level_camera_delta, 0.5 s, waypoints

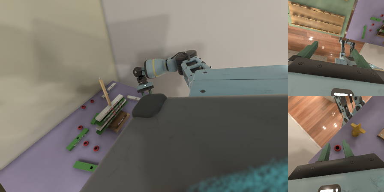R 37 497 455, 32 70 -64, -90 0 -44, 38. L -386 2 -270, 0 100 0, 46 0 89, 110. Base. Head -63 45. Camera 549, 0 71 71, 100 0 0

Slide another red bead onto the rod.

R500536500500500500500 L500500500 B500500500
